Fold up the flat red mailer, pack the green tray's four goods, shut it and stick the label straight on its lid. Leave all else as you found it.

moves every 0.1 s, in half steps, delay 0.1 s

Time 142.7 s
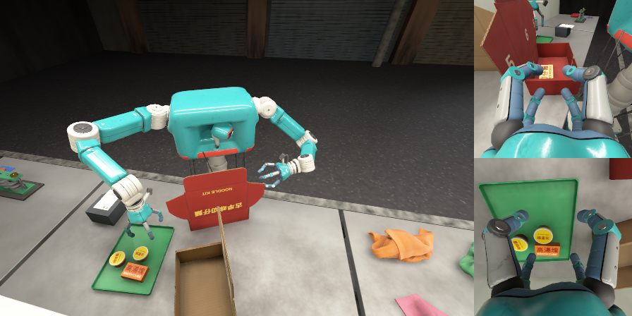C538 R407679367501600500560500420095t500446623i554500623m500554623r446500623e357606415 L526667425405522477469432566043t500528623i529500623m500471623r471500623e596670506

R456536455e509526491
R471520479
hold
hold
hold
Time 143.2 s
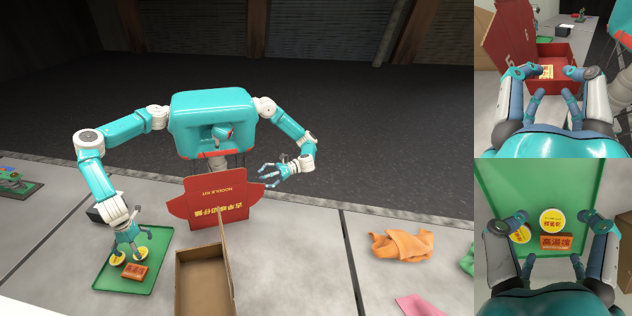C538 R399687355501600500559500420095t500446623i554500623m500554623r446500623e360611412 L525667425405522478469432567043t500528623i529500623m500471623r471500623e596671505

R499508503t500505500i496500500m500496500r504500500
R500518504t500512500i488500500m500488500r512500500
R501522506i488500500m500488500r512500500
R500522504t500508500i494500500m500490500r505500500
R500520504t500504500i495500500m500495500r505500500
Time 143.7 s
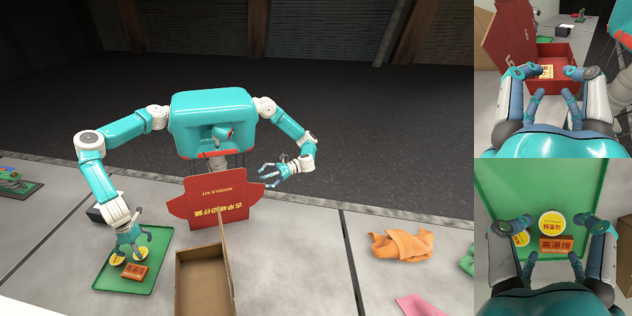C538 R400690356500600500559500420077t500455623i545500623m500546623r455500623e360613412 L525667425405522478469432567043t500528623i529500623m500471623r471500623e596671505

R500520504t500498500i492500499m500493499r508500499
R500522504t500503499i487500498m500489498r513500498
R502522504t500502500i498500500m500498500r502500500
R502520504t500502500i504500501m500503501r497500501
R500520504i506500501
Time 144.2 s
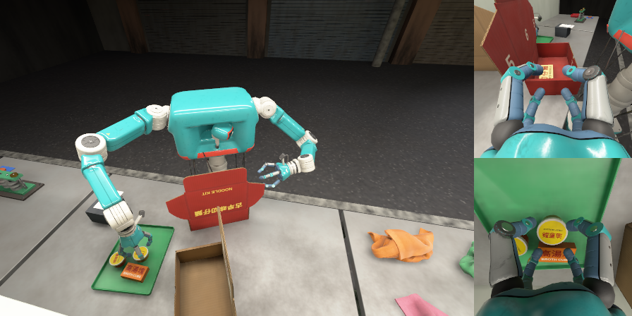C538 R400696357500600500559500420063t500459623i535500622m500535622r465500622e361616411 L525667425405522478469432567043t500528623i529500623m500471623r471500623e596671505

R499520503
R500520500m500502500
R500520500r499500500
R499518503
R499510503
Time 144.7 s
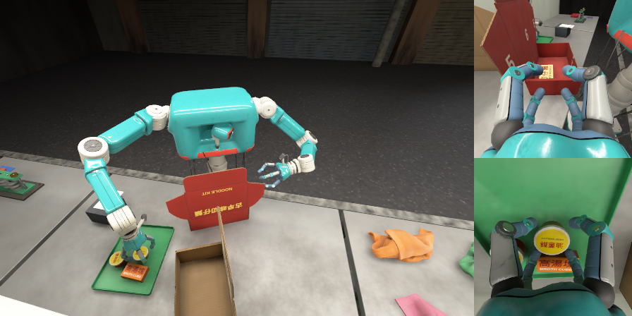C538 R400703357500600500559500420067t500460623i540500623m500540623r460500623e362620411 L525667425405522478469432567043t500528623i529500623m500471623r471500623e596671505

hold
hold
hold
Rt500505500i495500500m500495500r505500500
hold
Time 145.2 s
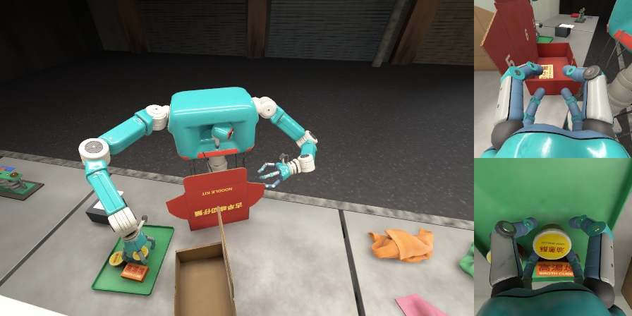C538 R400705357500600500559500420067t500460623i540500623m500540623r460500623e362621411 L525667425405522478469432567043t500528623i529500623m500471623r471500623e596671505

Rt500505500i495500500m500495500r505500500
Rt500505500i495500500m500495500r505500500
Rt500505500i495500500m500495500r505500500
Rt500505500i495500500m500495500r506500500
Rt500505500i495500500m500495500r506500500
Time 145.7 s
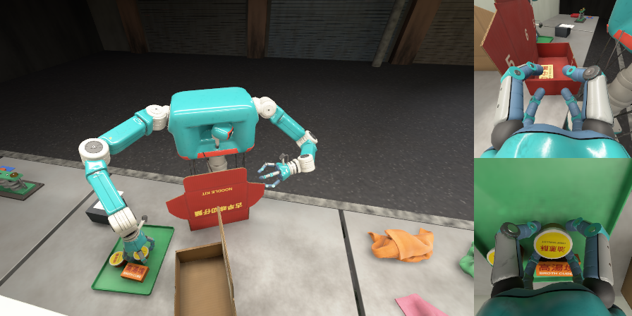C538 R400705357500600500559500420053t500468623i533500623m500534623r467500623e362621411 L525667425405522478469432567043t500528623i529500623m500471623r471500623e596671505

Rt500499500i498500500m500499500r501500500
Rt500504499i494500498m500493498r506500498
Rt500508497i488500496m500487496r512500496
Rt500512496i484500494m500483494r517500494
Ri485500495m500484495
R501488502t500510497
R501470502
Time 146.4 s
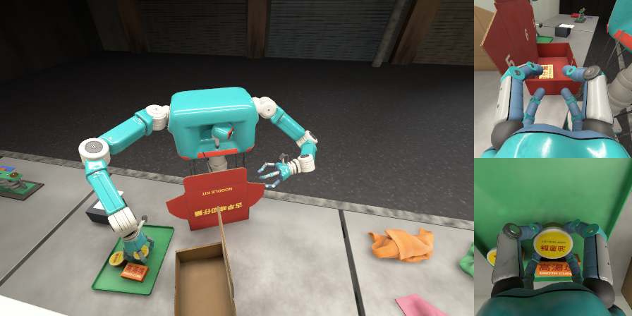C538 R400705357500600500559500420047t500470623i530500623m500531623r470500623e362621411 L525667425405522478469432567043t500528623i529500623m500471623r471500623e596671505

R500458500
R498456501e496472502
R498466501
R501480502
hold
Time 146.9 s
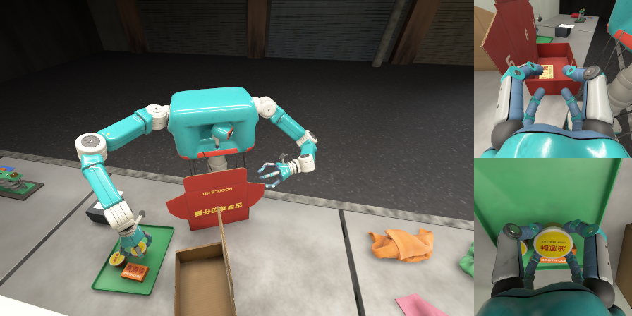C538 R400696357500600499559499420047t500470623i530500623m500531623r470500623e361615411 L525667425405522478469432567043t500528623i529500623m500471623r471500623e596670505

hold
R498498501
hold
hold
hold
R498498501
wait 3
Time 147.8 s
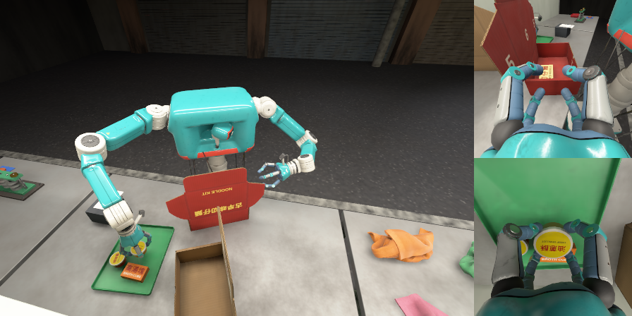C538 R400696357500600500559500420047t500470623i530500623m500531623r470500623e361615412 L525667425405522478469432567043t500528623i529500623m500471623r471500623e596670506

R499462503
R500426509
R504412534
R509422563500498500500
R512448591500496500500
